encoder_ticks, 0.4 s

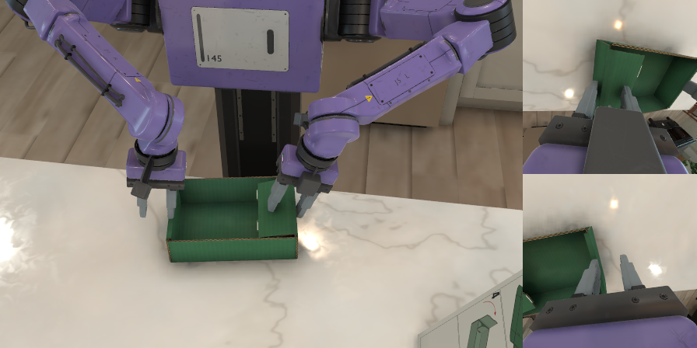R joints 128 20 54 90 94 92 19, 519 -98 80, 3 -12 -99, 15 -98 12, 37. L joints 124 49 58 111 -40 -71 77, 476 129 65, 5 -35 -94, 13 -93 35, 44. Torso joints 713. Base. Camera 1260 197 928, -70 -10 -71, -12 99 -2
3499,2270,2663,3077,3118,3094,2264,37,3463,2608,2708,3311,1593,1237,2926,44,713,0,0,2048

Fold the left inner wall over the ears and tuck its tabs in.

3488,2262,2656,3076,3113,3089,2267,38,3493,2401,2641,3236,1608,1116,3057,40,712,0,0,2048
